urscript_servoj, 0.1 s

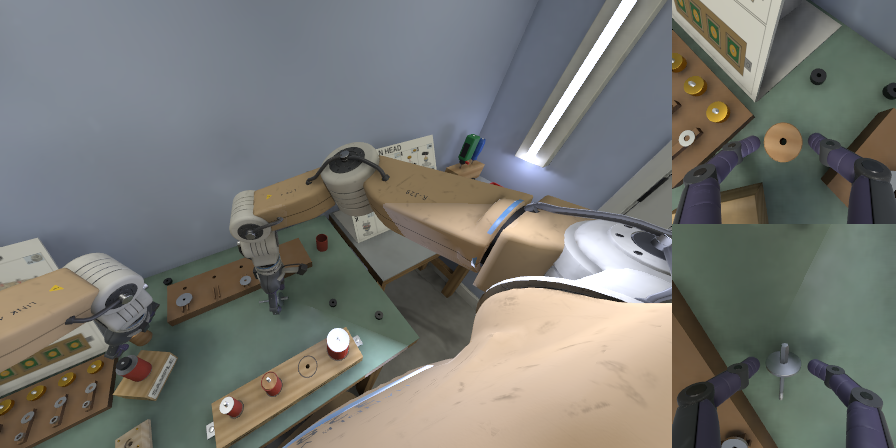R joints 85 2 -112 65 -67 4 10, 430 -113 33, 0 0 -100, -82 57 -1, 50, tips 0 -34 146, 0 33 147. L joints 85 -3 -125 52 -63 -14 -79, 548 212 41, 39 32 -87, 64 -77 0, 50, tips 0 33 146, 0 -33 146. Torso joints 587. Base. Camera 85 -49 611, 58 -44 -69, -60 -80 0
servoj([1.4915, 0.0272, -1.9622, 1.1373, -1.1758, 0.0737, 0.1753]) # right
rq_move(154) # right
set_thumb([0.000, -0.034, 0.146]) # right
set_index([0.000, 0.033, 0.147]) # right
servoj([1.4845, -0.0475, -2.1842, 0.9145, -1.1082, -0.2427, -1.3790]) # left
rq_move(155) # left
set_thumb([0.000, 0.033, 0.146]) # left
set_index([0.000, -0.033, 0.146]) # left
set_torso([0.587])
set_base([0.000, 0.000, 0.0000])

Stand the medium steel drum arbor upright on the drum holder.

servoj([1.4727, 0.0197, -1.9723, 1.1152, -1.1600, 0.0668, 0.1654]) # right
rq_move(154) # left
